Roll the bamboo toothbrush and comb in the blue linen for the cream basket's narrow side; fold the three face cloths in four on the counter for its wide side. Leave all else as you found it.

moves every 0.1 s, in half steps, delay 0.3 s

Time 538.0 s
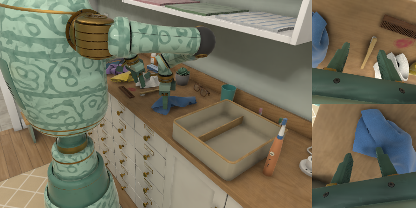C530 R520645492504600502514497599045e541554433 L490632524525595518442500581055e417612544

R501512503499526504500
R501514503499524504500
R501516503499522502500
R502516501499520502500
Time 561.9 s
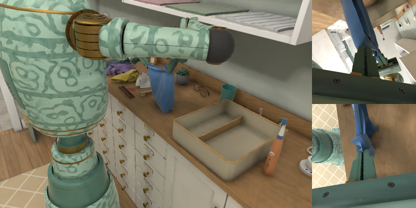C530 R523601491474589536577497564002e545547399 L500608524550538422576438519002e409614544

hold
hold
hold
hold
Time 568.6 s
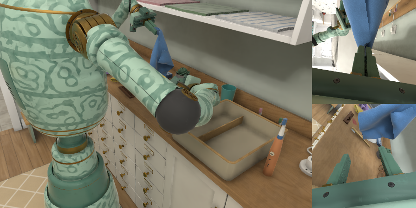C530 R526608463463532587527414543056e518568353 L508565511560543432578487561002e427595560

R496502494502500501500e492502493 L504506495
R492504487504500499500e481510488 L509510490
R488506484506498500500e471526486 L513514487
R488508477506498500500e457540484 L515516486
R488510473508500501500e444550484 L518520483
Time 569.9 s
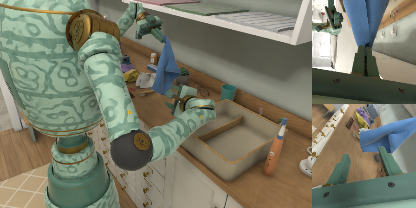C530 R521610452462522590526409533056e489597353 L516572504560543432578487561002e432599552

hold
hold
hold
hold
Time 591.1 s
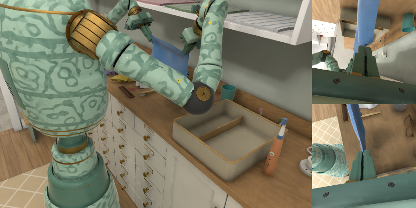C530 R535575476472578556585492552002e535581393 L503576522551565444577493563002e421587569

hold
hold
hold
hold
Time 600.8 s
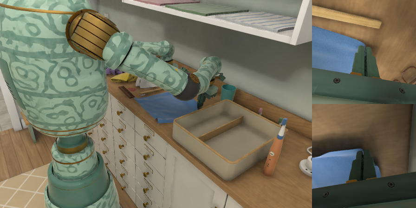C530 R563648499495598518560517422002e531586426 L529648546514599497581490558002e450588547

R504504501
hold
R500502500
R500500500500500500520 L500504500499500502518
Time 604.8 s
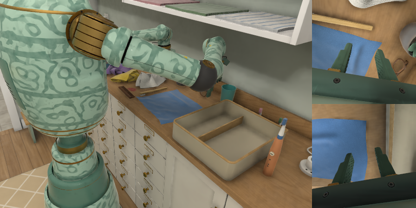C530 R561625486495599513570512429042e540573411 L521629551510599498582493556046e444584556

R479500474499472497500 L456502500500502506500
R477500474497470497500 L453502502502504507503
R473500472497466497500 L449502500502504507500
R473498472497464497503 L446502497502502507500
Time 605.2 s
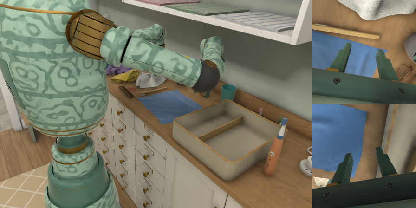C530 R557625482495599511582510444045e541571406 L512629552507600498583495555049e437586561

R469500473497464497500 L444502497502504507500
R469502473497464497500 L445502495500504506503
R467502472497462497500 L446504493501502504500
R466502474497464497500 L449506490
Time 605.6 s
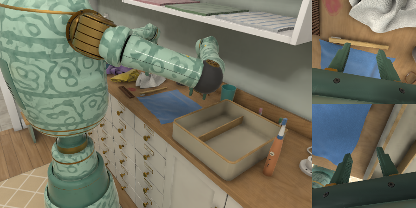C530 R551624476496600507594507467048e541569401 L501629552503600500585497553052e429586566

R466504474497464497500 L449510490
R468506477497464497500 L451512488499500502500
R469506478497466497500 L456516488
R471506478497468497500 L458518488e467506504
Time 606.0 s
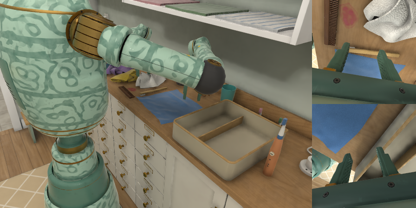C530 R544624470497600504600503495048e541567396 L489630550501600501585498552055e420586570

R473506479498472499500e497498484 L460520487e468508502
R473506481498474499500 L462520488e472506503
R476506482499476497500 L466520489
R480506483497478497500 L470520490
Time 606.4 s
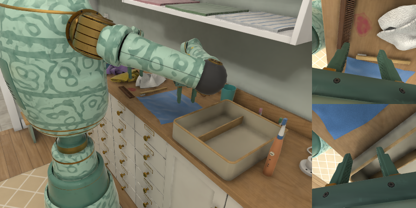C530 R538625465498600502598501519048e541566392 L480633547501600501586499552055e412588571

R482506486498480499500 L474518489
R481506488498480499500 L476516490
R481506488499482497500 L478516491
R485506489499484497500 L480514489
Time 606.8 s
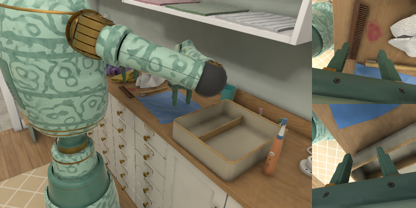C530 R533626462500600500593500536048e540566390 L473637544501600501586499552055e406590571

R492504493 L487510494
R497502497
hold
hold
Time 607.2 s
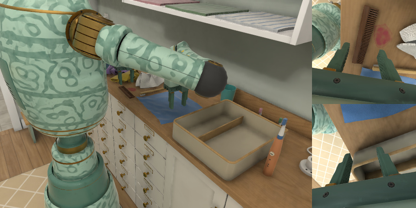C530 R530627460501600500589499546048e540565389 L469639543501600501586499552055e403591571

L498512499
L498522499500502500497
L500532500
L499538502500500500496
L497540501
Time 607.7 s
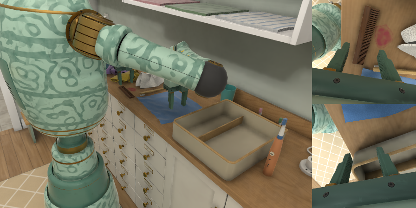C530 R530627459501600500589499546048e540565388 L469641543500600500586499552055e403592570

L498538499500502500500
L500534500
L499526502
L500514500
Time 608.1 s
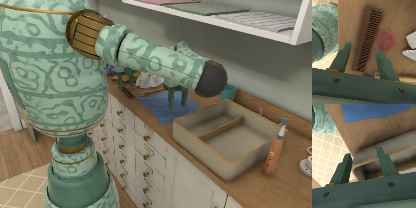C530 R530627459501600500589499546048e540565388 L469648543500600500586500551050e401595567

hold
L498504499
hold
L500502500500500500496
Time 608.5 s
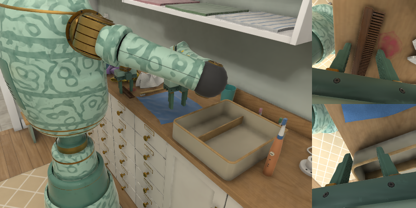C530 R530627459501600500589499546048e540565388 L469652543500600500586500550050e401597566

L500502500
L500502500500500500496
hold
L498502499500500500496
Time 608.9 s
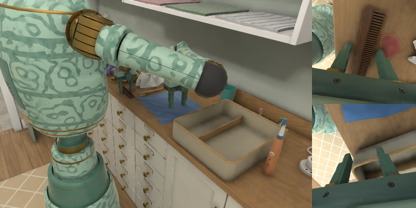C530 R530627459501600500589499546048e540565388 L469653543500600500586500550046e401597566

hold
hold
L500502500500500500496
hold
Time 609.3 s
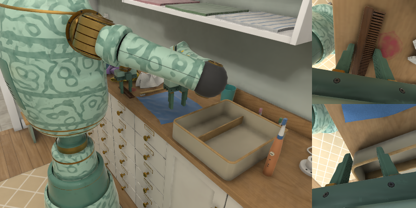C530 R530627459501600500589499546048e540565388 L469652543500600500586500550038e401597566

L500502500500500500496
hold
L500502500500500500496
hold
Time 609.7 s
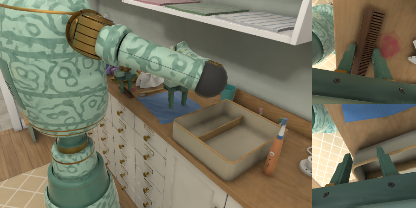C530 R530627459501600500589499546048e540565388 L469652543500600500586500550031e401597566

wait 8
L500486500
L503468499
L506468496e512488508
L509476492
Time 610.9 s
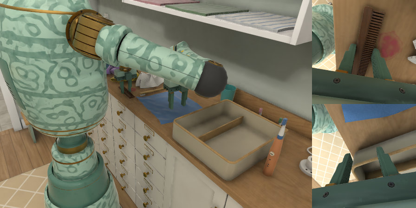C530 R530627459501600500589499546048e540565388 L469651543500600500586500550031e401596567

L514484488
L522490484
L531496476500502500500
L538496468
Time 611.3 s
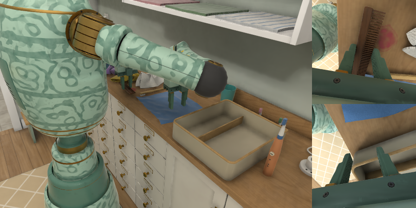C530 R530627459501600500589499546048e540565388 L471645541500600500586500550031e404595568

L549496459501502498500
L558496451501502498500
L567496444500502500500
L572498439500502500500e582504455
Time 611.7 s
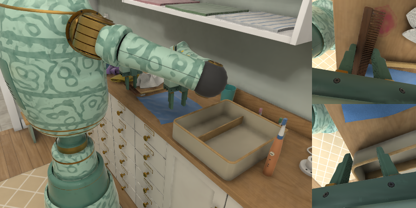C530 R530627459501600500589499546048e540565388 L480644535500600500587500549031e414596565

L572498441501502498500
L571500443501502498500
L570502447
L565504449
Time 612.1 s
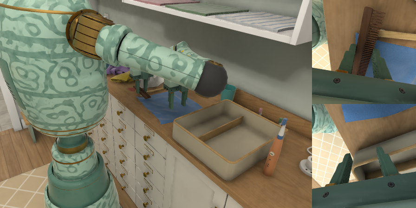C530 R530627459501600500589499546048e540565389 L495643522499600501588500548031e431597555

L563508453499502497500
L562512457
L552514462
L539516471
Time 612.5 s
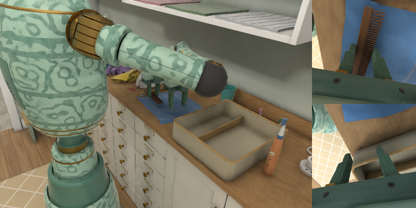C530 R530627459501600500589499546048e540565389 L509643511499600501588500547031e446595543

L525518483
L513520492
L505528497
L503534499
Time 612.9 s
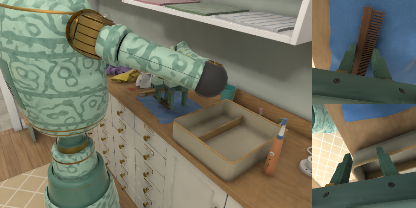C530 R530627459501600500589499546048e540565388 L519646505500600501588500547031e453593534

L501524498
hold
hold
L499502502
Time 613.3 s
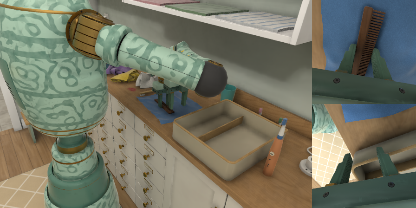C530 R530627459501600500589499546048e540565388 L519651504500600500588500547031e453594532

hold
hold
L500502500500500500510
L500502500500500500505
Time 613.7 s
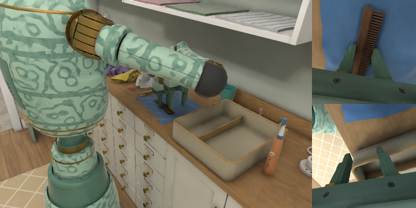C530 R530627459501600500589499546048e540565388 L519652504500600500588499547031e453595532

hold
hold
L501502498500500500506
hold
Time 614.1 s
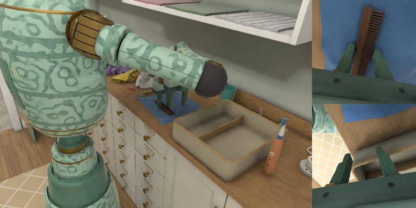C530 R530627459501600500589499546048e540565388 L519652504500600500588500547036e453595532

hold
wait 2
L500498500
L497488501
L496474505
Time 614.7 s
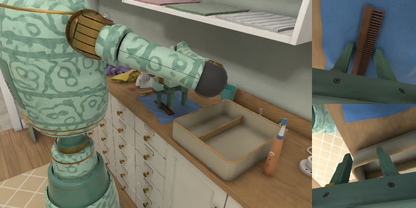C530 R530627459501600500589499546048e540565388 L519652504500600500588500547042e453595532

L496466507
L496468507
L493476508499496502500
L493486508499488502500
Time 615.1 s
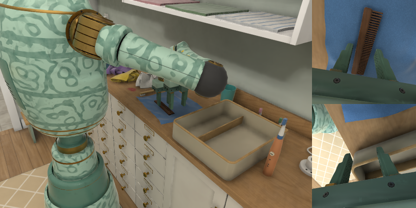C530 R530627459501600500589499546048e540565388 L519646505501600500588499547042e453593534

L494492511500482500500
L493492515500478500500e494500511
L494492519500476500500
L494492519500476500500
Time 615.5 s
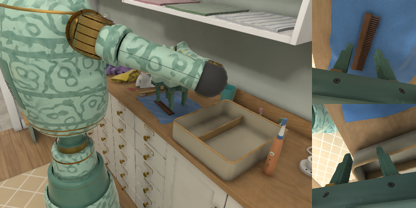C530 R530627459501600500589500546048e540565388 L518642507500600500584500554042e452592537

L495492523502474501500
L493494527500472500500
L493494527500470500500
L494494532500468500500
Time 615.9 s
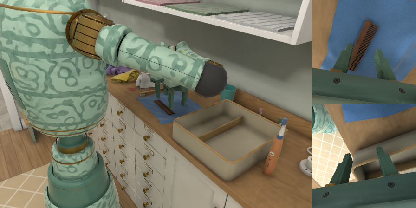C530 R530627459501600500589499546048e540565388 L516640512500600501573499569042e450592540

L495494534499466502500
L494496538499466502500
L494498538500466500497
L493498535500466500500
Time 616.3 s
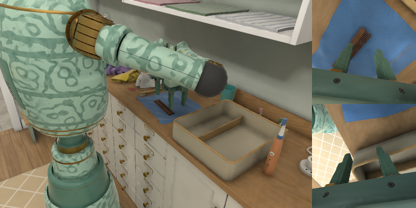C530 R530627459501600500589499546048e540565388 L515638518500600500554500584042e448591545

L493498534500464500500
L493500535500462500500
L492502531500464500500
L491502529500466500500
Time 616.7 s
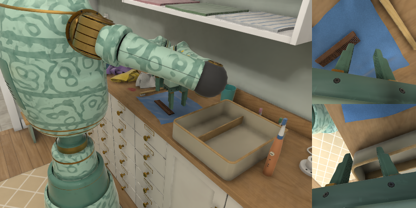C530 R530627459501600500589499546048e540565388 L513637526500600500530500596039e445590549

L491502527500466500500
L491504527500466500500e490500511
L493504523500468500500
L491504522500470500500
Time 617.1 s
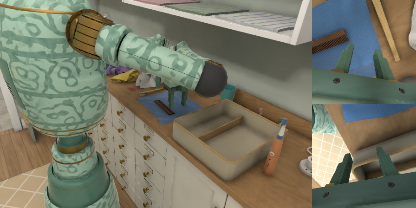C530 R530627459501600500589499546048e540565388 L512637533500600500503500600039e443590553

L493504523500470500500
L494506519500472500500
L493506517500474500500
L493506517500476500500
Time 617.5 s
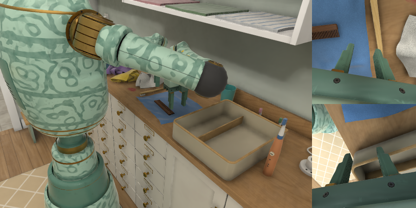C530 R530627459501600500589499546048e540565388 L510637538500600500479500598039e440590555

L493506515500480500500
L494506513500480500500
L496506511500482500500
L496506511500482500500
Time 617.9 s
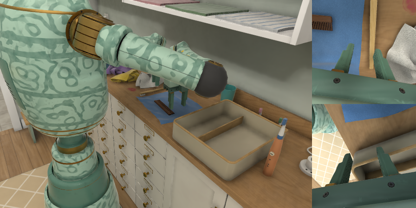C530 R530627459501600500589499546048e540565388 L509638541500600500463500593039e439590556

L494506511500484500500
L494506511500484500500
L496504507500488500500
L499504504502494501500
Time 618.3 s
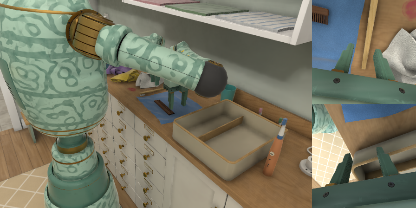C530 R530627459501600500589499546048e540565388 L508639544500600500450500586039e437590558

hold
L500502500500500500500
hold
L498506499
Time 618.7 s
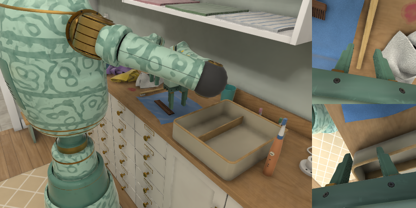C530 R530627459501600500589499546048e540565388 L507639545500600501445499583039e437590558

L500516500
L500526500500500500496
L500534500
L498538499500500500496
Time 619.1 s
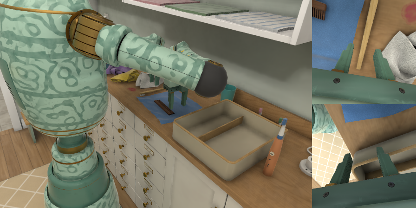C530 R530627459501600500589499546048e540565388 L507641545500600501445499583039e436590558

L498540499501498498500
L500536500
L500528500
L498520499500500500500
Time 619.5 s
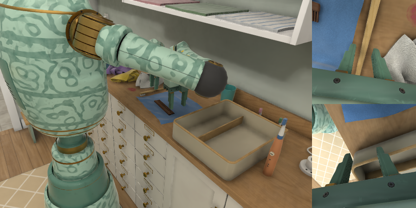C530 R530627459501600500589499546048e540565388 L507648545500600501444500583032e436593555

hold
L500504500
hold
hold
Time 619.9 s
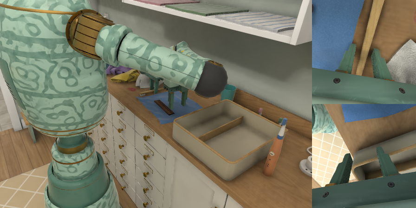C530 R530627459501600500589499546048e540565388 L507652545500600500444500583032e435595554

L500502500500500500496
hold
L500502500500500500496
hold
L500502500500500500496
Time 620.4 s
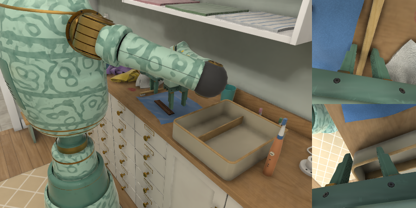C530 R530627459501600500589499546048e540565388 L507652545500600501444500583028e435595554

hold
L500502500500500500496
hold
L500502500500500500496
